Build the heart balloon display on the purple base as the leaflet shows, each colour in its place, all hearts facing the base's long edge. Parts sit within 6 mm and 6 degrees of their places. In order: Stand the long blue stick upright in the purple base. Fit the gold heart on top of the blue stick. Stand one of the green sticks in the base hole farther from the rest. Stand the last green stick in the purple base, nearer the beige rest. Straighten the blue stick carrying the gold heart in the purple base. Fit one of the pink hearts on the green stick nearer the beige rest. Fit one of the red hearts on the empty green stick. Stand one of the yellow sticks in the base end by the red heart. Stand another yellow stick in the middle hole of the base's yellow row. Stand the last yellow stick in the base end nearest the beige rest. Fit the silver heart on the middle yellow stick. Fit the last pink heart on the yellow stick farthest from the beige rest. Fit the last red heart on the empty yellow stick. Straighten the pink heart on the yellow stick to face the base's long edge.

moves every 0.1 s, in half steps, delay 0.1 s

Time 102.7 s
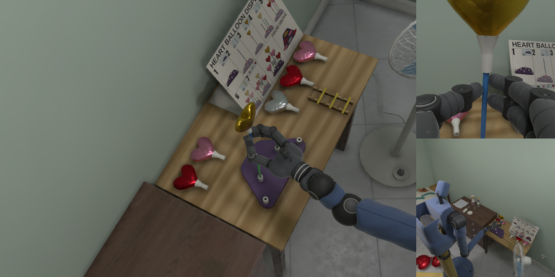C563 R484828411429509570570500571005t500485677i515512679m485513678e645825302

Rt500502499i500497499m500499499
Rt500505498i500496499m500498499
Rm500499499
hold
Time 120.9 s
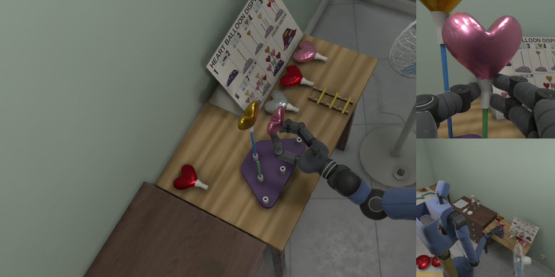C563 R504836417428500570570506572012t500483676i515518678m485515677e673816342

Rt500513495i500486495m500492497
Rt500499500i500499500m500499500
Rt500499500i500501500m500501500
Rt500498500i500503500m500503500
Rt500498500i500504500m500504500
Rt500492500i500508500m500510500
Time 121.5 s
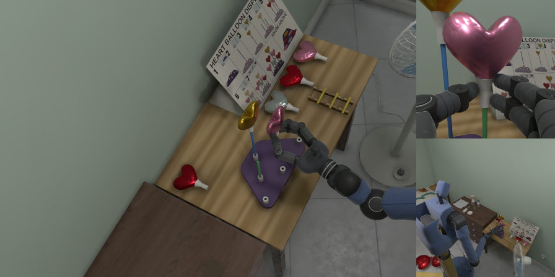C563 R504836417428500570570506572017t500480676i515521678m485518677e673816342

Rt500491500
Rt500494500
Rt500497500
hold
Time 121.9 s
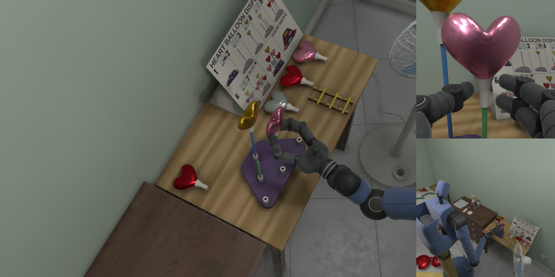C563 R504836417428500570570506572033t500471676i515528679m485527677e673816342

R503498495
R509498489
R517498482
R525498473
R528496468
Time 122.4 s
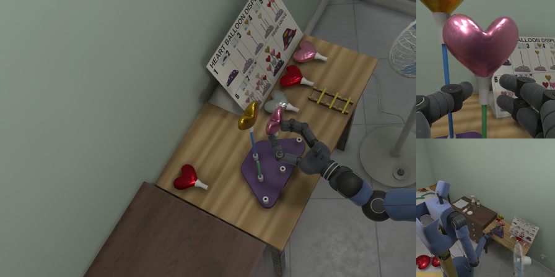C563 R506836415428500570570506572034t500471676i515528679m485527677e676815340

R532498465
R525498473e522494501
R514498485e511494509
Re499498509
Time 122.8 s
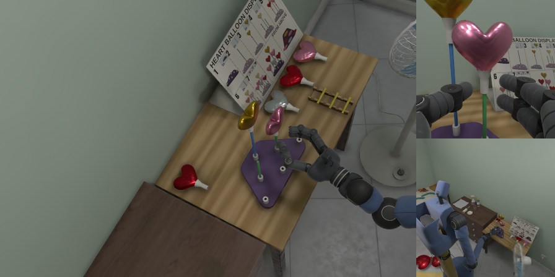C563 R512836409428500570570506572034t500471676i515528679m485527677e681815338

hold
hold
R505488475491496492500t500502500i500497499
R507476453480492483500t500510497i500491497m500493498
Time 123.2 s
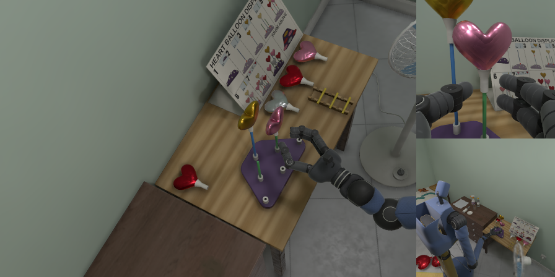C563 R512836409428501570570506572034t500471676i515528678m485527677e682814338

R493458433473488482500t500502500i500497499m500499500
R470450424470486485500t500510497i500491498m500492498e504490525
R449454421469486482500t500497502i500502502m500501502e476498530
R435462425472484477500t500504499i500497500m500497500
